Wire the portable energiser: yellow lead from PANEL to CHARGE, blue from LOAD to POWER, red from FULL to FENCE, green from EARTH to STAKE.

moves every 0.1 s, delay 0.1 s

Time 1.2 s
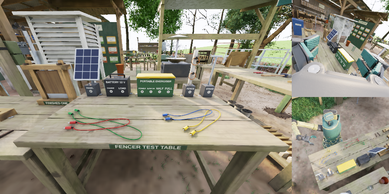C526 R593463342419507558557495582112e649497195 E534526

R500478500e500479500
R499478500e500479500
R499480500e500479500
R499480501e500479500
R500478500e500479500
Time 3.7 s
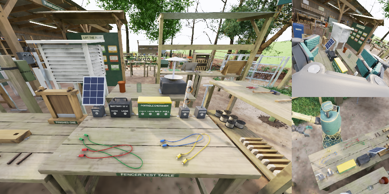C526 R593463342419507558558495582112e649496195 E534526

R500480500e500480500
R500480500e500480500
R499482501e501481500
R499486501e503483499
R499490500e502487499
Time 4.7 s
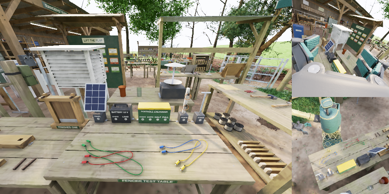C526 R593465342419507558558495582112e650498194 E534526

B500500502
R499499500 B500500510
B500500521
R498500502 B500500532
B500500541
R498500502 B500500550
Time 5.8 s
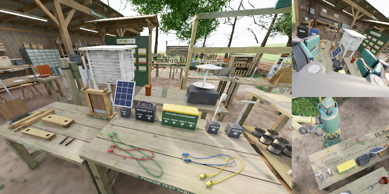C526 R593465343419507558558495582112e650498199 E534526

B500500581
B500500580
B500500579
B500500575
B500500570
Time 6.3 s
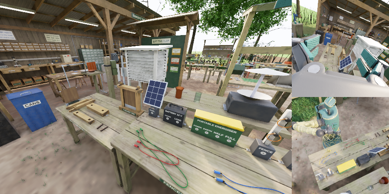C526 R593465342419507558557495582112e650498199 E534526

B500500565
B500500557
B500500549
R500499499 B500500538
B500500529
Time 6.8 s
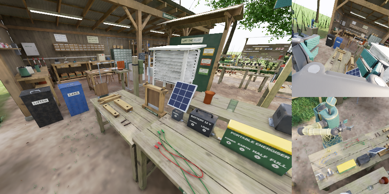C526 R593465342419507558557495582112e649498194 E534526

B500500518
R500500499
R501500498
hold
hold
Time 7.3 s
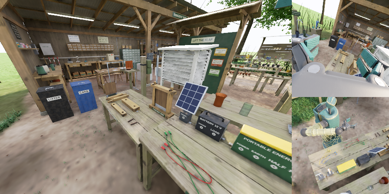C526 R593465342419507558558495582112e649498194 E534526

hold
hold
hold
hold
hold
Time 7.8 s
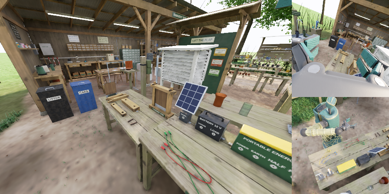C526 R593465342419507558558495582112e649498194 E534526

hold
E492500
E468500
E435500
E403500
E382500
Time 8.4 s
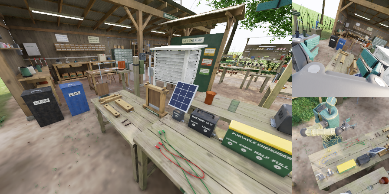C526 R581465351413507549548495587112e652498211 E527526

E379500
E393500
E423500
hold
hold
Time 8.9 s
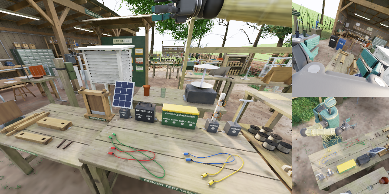C526 R501465375400507493493495600112e638498296 E494526

hold
hold
hold
hold
hold
R505510497500500499500
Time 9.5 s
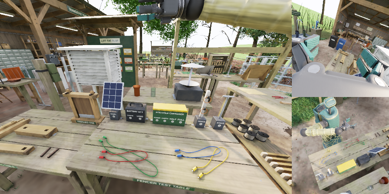C526 R492465374401507486486495599112e634498305 E490526

R512523495500499498500
R521536493500498496500
R525546491501497493500
R527550490501496492500
R526551489501496492500e523521491
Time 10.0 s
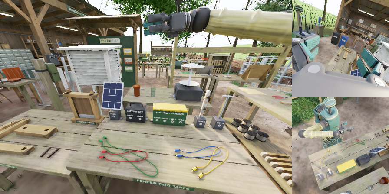C526 R501482371402514484483495598112e642504302 E490526

R526551489501496492500e522522492
R527552490501496492500e522524493
R527551490501496492500e524532498
R527552490501496493496e523534498
R527551490501496493500e520529493
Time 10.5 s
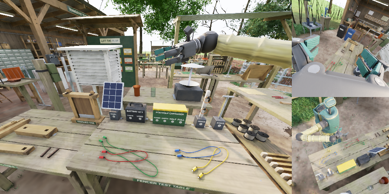C526 R516510366406527478476496597112e655519298 E490526

R526551489501495494494
R526551489501495494500
R526552490501496495494
R526551490500496495500e519536492
R526551489500496496493e519544494
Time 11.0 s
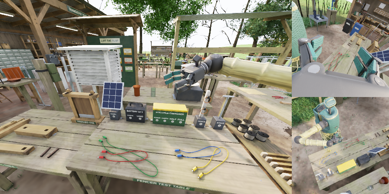C526 R531537361411535472469497595098e666535293 E490526

R527552490501496496500e518544492
R527551490501496497493
R526551489500496497500
R525551490500496498493
R525551490500496498500
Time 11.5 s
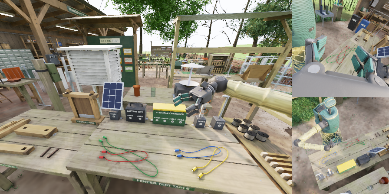C526 R547568355415540466462498592079e677561286 E490526

R525552490500496498494
R525551490500497499500
R525552490500497499495
R524551490500496499500
R524552490499496500497
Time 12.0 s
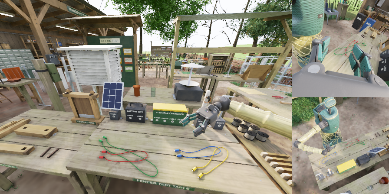C526 R560594350417540461457499590068e681578278 E490526

R523552490499497500500
R523552490499497500500
R523552490499497500500
R521552491499497500500
R517550491500498500500
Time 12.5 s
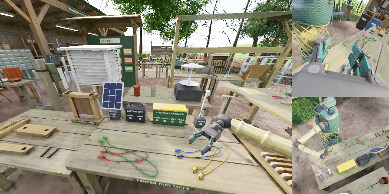C526 R573622345419538456452500588065e683593269 E490526

R514545491500499500500
R508536494
R503524496
R499512498
R499503499
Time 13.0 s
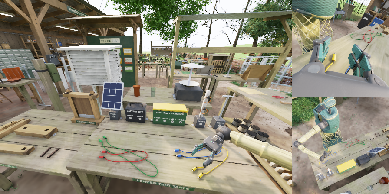C526 R578642342419537454451500587065e683597265 E490526

hold
hold
hold
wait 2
R498499500
R498499500
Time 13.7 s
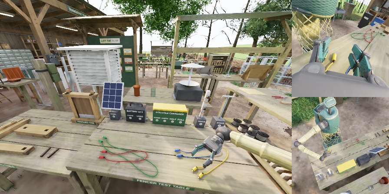C526 R578642342419538454451500587065e683597265 E490526

hold
hold
R499504498500499500500
R499508497500498500460
R499513496500498500500
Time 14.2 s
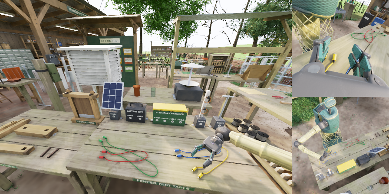C526 R578643342420538454450500587065e683596266 E490526

R499516496500498500500
R499517497
R499516498
R499515498
R499512499
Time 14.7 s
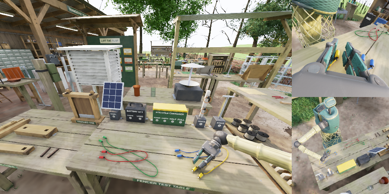C526 R578652340421537452448500585025e683592270 E490526

R499509500
R499506500
hold
hold
hold
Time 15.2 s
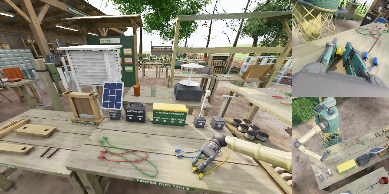C526 R578655340421537452448500585025e682590272 E490526

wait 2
R500501499
R499502499
R499502499
R499502500
hold
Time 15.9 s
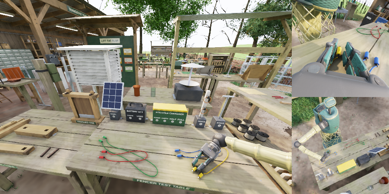C526 R578656340421537452448500585025e682590272 E490526

hold
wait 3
R499501500
R499501500500500500490
R499501500500500500490
R499501500500500500478
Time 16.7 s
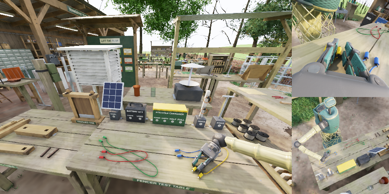C526 R578656340421537452448500585017e682589273 E490526

hold
R499500499
hold
R499499500
R496491501
